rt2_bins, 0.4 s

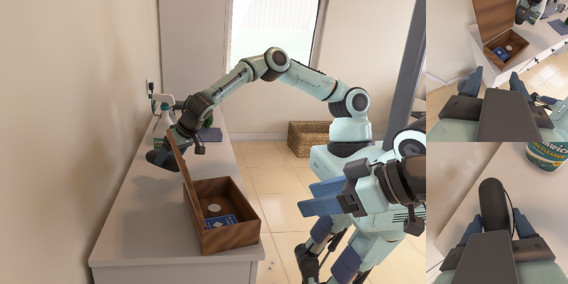R 619 -70 99, 47 -22 -86, -63 -76 -15, 69. L 311 320 210, 64 -51 -57, -62 -78 0, 61. Camera 532 723 503, -7 -92 -40, -100 7 2

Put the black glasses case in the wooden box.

0 69 163 144 132 133 82 80 128 128 128 128 128 128 88
